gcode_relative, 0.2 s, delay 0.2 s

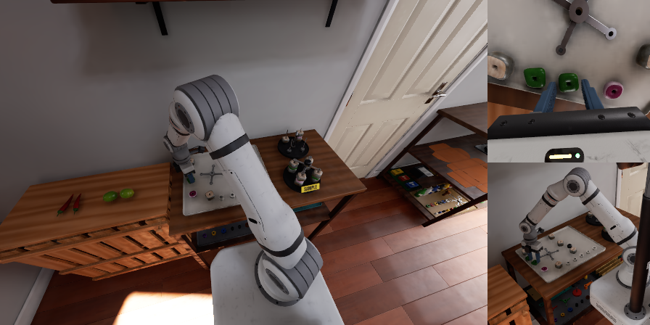R 519 285 894, 0 0 -100, -93 -37 0, 42. Base. Camera 1 133 1527, 65 -14 -74, -22 -98 0

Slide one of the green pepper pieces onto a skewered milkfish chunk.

G91 G1 X0.1 Y0.0 Z-2.7
